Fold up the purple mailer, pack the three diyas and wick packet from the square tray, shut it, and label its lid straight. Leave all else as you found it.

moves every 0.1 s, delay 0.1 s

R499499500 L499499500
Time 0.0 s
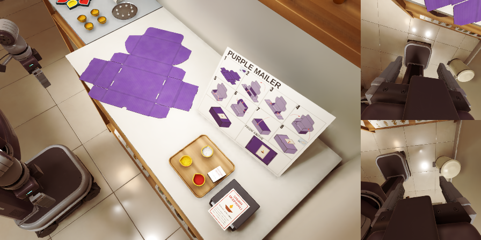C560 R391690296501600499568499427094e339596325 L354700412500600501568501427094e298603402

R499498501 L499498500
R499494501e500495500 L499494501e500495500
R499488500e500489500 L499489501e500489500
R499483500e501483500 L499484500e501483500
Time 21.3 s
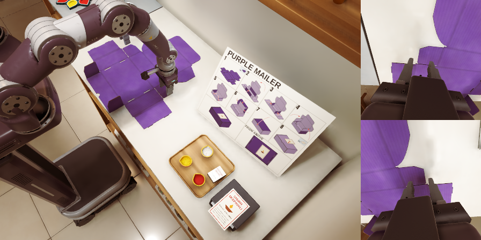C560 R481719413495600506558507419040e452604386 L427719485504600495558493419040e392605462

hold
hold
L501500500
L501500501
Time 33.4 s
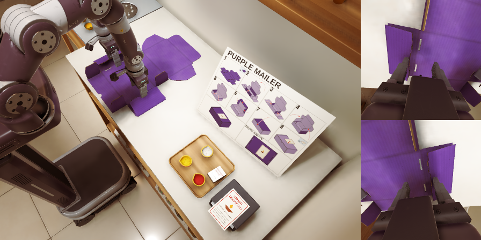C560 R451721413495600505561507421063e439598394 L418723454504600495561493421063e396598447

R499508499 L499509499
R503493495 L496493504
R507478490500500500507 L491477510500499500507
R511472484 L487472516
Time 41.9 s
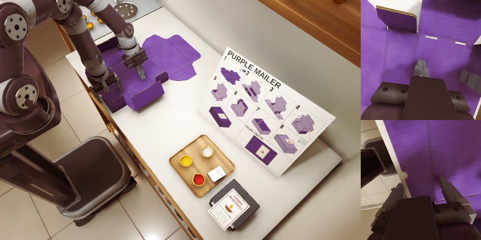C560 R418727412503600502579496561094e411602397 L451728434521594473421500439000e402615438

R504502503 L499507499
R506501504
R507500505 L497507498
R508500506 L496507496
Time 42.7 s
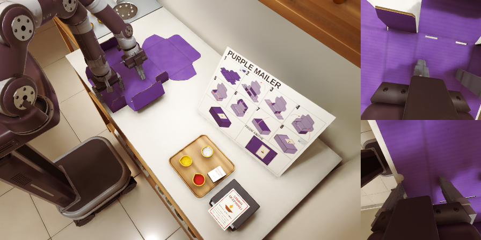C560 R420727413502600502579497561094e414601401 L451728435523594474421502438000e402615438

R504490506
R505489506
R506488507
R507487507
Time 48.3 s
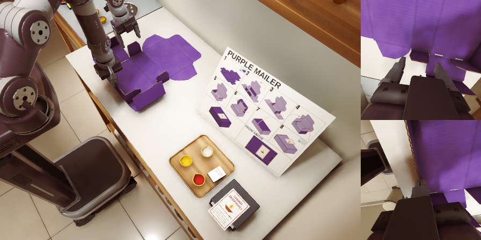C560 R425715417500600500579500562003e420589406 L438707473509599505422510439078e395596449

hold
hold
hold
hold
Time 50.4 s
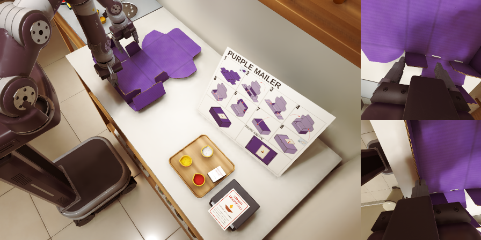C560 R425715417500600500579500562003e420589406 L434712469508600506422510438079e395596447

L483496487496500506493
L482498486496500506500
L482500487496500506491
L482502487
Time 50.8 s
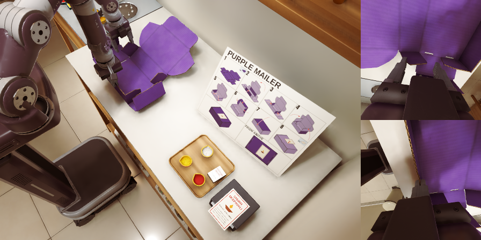C560 R425715417500600500579499562003e420589406 L429709465504600503422505438063e393592446

L483505488497500504491
L484508488
L484510489498500503494
L485512489497500503500
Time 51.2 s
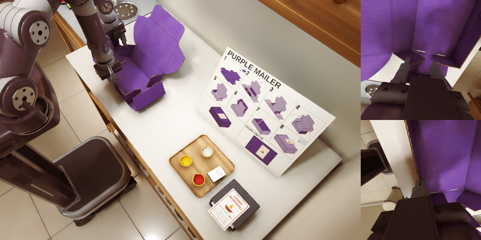C560 R425715417501600501579499562003e420589406 L423709461502600501422502438048e392590445

L486513490496500505496
L488513492496500505500
L491513493497500505500
L493512495497500504500
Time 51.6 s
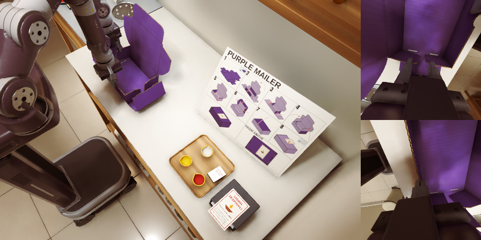C560 R425715417501600501578499562003e420589406 L418711457498600498421497438043e392591444

L495511497
L498509499498500502500
hold
hold
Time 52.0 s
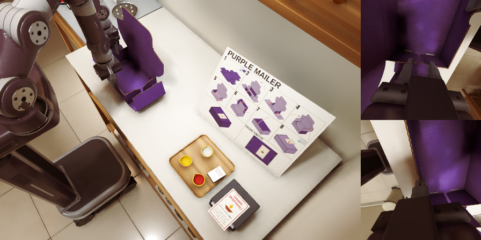C560 R425715417501600501578499562003e420589406 L416713455496600497422494438042e393592444

R499504499
R499501499499501501524
R500500500
hold
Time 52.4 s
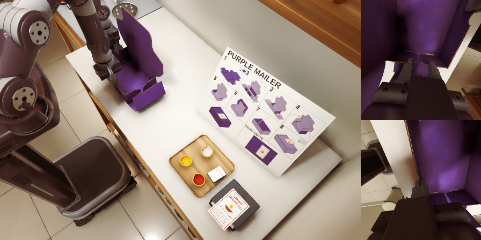C560 R425715417500600500579499562026e420589406 L416713455495600496422494438043e393592444

R500499501
R500496500500500500514
R502479500
R505463500500502500505
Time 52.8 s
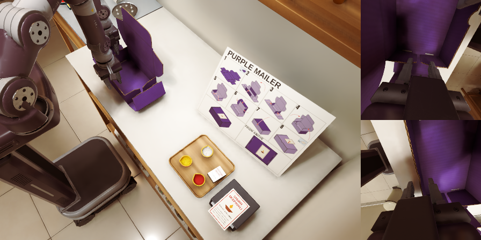C560 R425713417500600500579500561041e419586404 L416713455495600496422493438043e393592445

R508465500500509501500
R510479500500515502505
R512487501500518502500
R513489501499519502505
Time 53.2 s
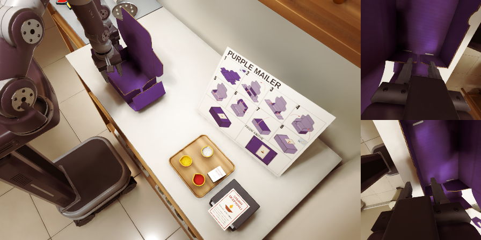C560 R428701417499600501587501549051e420577398 L416713455495600496422493438043e393592445

R514490500499520501500
R515491499500520501504
R515493498500519501500
R516495497500519502505
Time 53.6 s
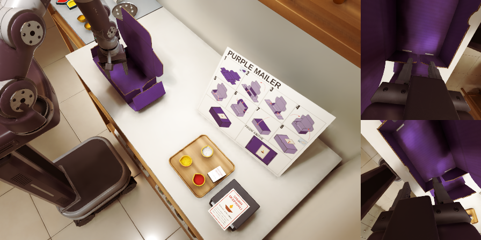C560 R434697417497600502598502522060e424574394 L416713455495600496422493438043e393592445

R516497495500519502500
R516497495500519501505
R516498494500519501500
R517499493500519501505
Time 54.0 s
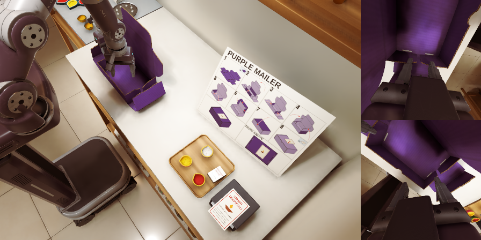C560 R441695414495600503600505494070e429574391 L416713455495600496422493438043e393592445

R517500493500519501500
R516500493500518501505
R516500493500519501500
R516500493500519501505
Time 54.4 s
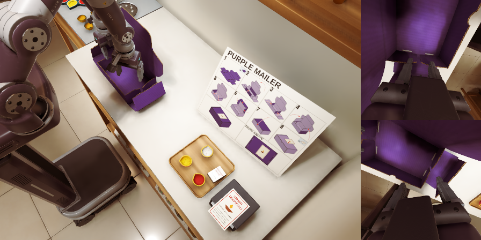C560 R448695411494600505594507467080e433575387 L416713455495600496422493438043e393592445

R516500493500519501500
R516500493500519502505
R516500493500519502500
R517499493500519501505
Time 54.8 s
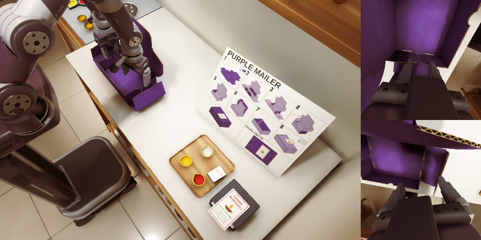C560 R455695408493600507581510442090e438575384 L416713455495600496422493438043e393592445

R516499493500519501500
R515500493499518501500
R510500496499511501500
hold
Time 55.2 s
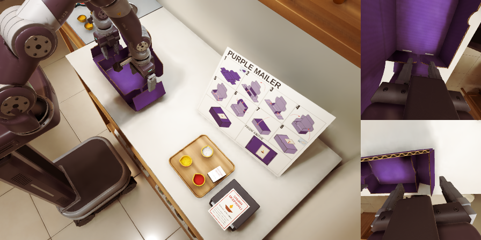C560 R462695405493599508563511423094e441576381 L416713455495600496422493438043e393592445

hold
hold
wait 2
R500501501
hold
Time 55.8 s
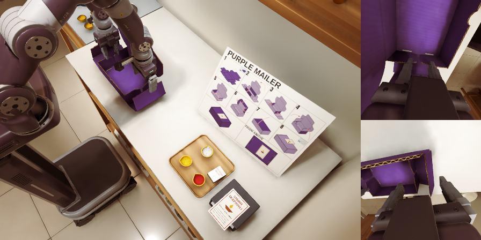C560 R462695405493599508562511422094e441576381 L416713455495600496422493438043e393592445

R500500501
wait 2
R500521501
R501543501
R501554500500501500500
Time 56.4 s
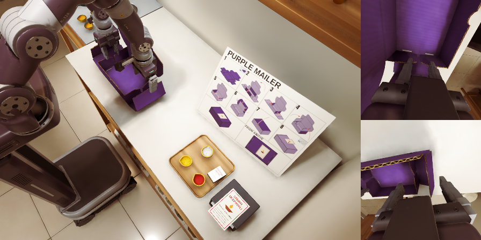C560 R462701405493599508562511422094e444583384 L416713455495600496422493438043e393592445

R501550501
R498538503
R496522506
R495509507
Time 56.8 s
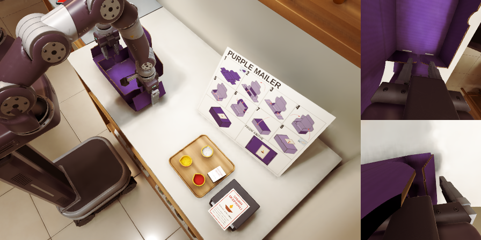C560 R462719406493599508561511422094e448597388 L416713455495600496422493438043e393592445

R496499507
R496494506
R496492506
R495491507
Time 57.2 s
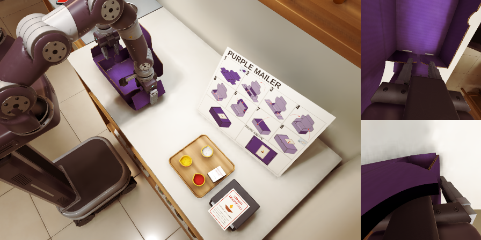C560 R460719408494599508562510422094e446595389 L416713455495600496422493438043e393592445

R495490508501500501500
R494487509505500504500
R493484510510500507500
R492483511512500509500
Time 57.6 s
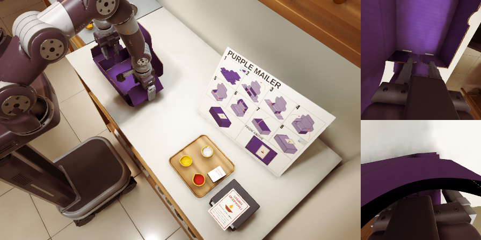C560 R458714411490599512561516422094e445591388 L416713455495600496422493438043e393592445

R491484512513500510500
R491486513514500511500
R492488512514500511500
R494490510513500510500
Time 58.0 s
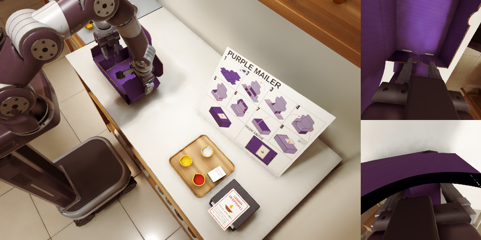C560 R454707415476592530557538428094e448590382 L416713455495600496422493438043e393592445

R495492509511500509500
R495494508508500506500
R495497507505500503477
R499501501
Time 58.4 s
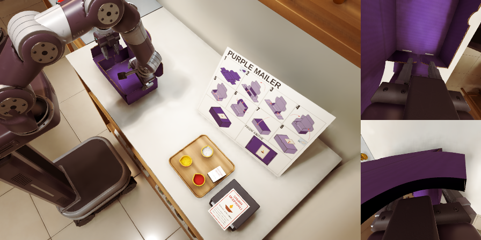C560 R452704418467584542553554434094e450592380 L416713455495600496422493438043e393592445

R504505495500500501467
R505508493498500500500
R504509494497500498500
R502510496494500495500
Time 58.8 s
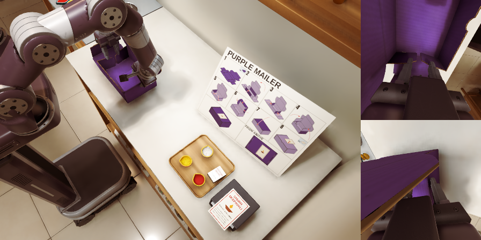C560 R453707416467585542552553434050e451594379 L417713455495600496422493438043e393592444

R500511499491500493500
R498513501488500491500
R498514502487500490500
R498515502485500489500
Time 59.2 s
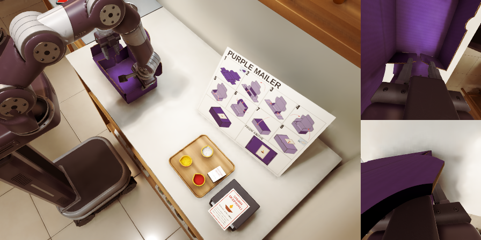C560 R454712416476592530557538428050e447594385 L417713455495600496422493438043e393592445

R498515501484500489500
R499514501484500488500
R499515500485500488492
R500514499488500490500
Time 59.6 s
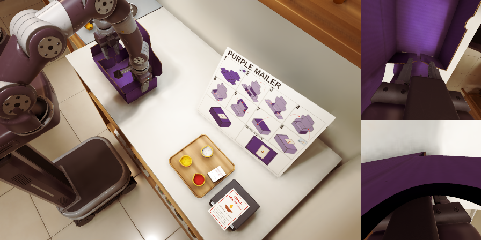C560 R453717416492599510561513422048e441595395 L417713455495600496422494438043e393592445

R502509497493500492490 L498507500
R504503497502500491492 L498505500
R504501497509500489494 L498503499
R503500496513500487500
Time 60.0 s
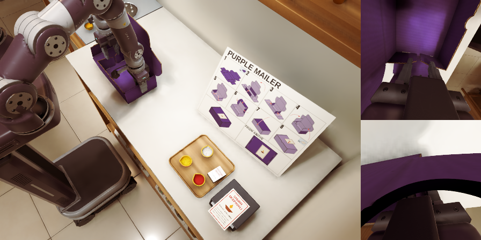C560 R454720416505600506562502422035e439596397 L417713456495600496422494438043e393592444

R503500495514499487489
R503500494513499486500
R503499495512500485494
R503499496510500484500
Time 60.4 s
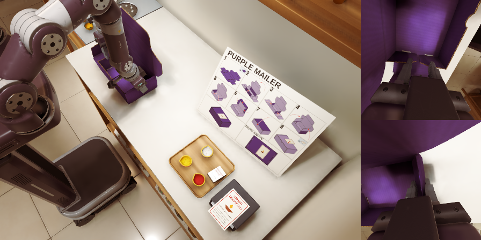C560 R456720415523594527563507423021e439597397 L417712456496600496422494438044e393591444

R503499497507501484500
R504501496503502484500
R505502495499503484492
R505503494496502485500
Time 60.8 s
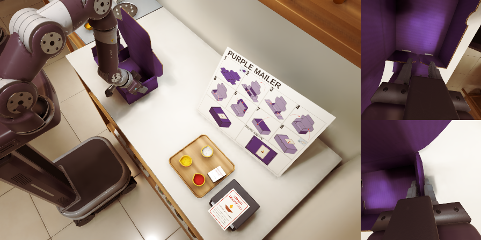C560 R457719414542583535563501422017e436603400 L417713456496600496422494438044e393592444

R504503495495501487500
R502507495496500492500
R501510496497500496500
R501513497497501498508
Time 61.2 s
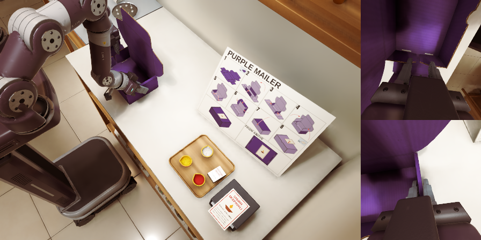C560 R458719413553578533562491422016e432607403 L417713456496600496422494438044e393592444

R501514497
R500514497
R500511498
R500512498
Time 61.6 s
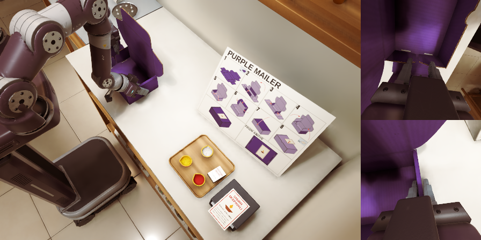C560 R458722413553578532562490422017e432609404 L417713455495600496422493438044e393592444

R501513498
hold
hold
hold
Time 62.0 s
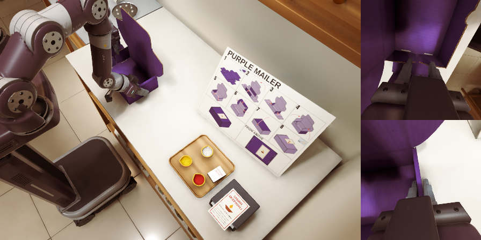C560 R458723413552580531562490422017e433609404 L417713455495600496422494438044e393592445

hold
hold
hold
hold
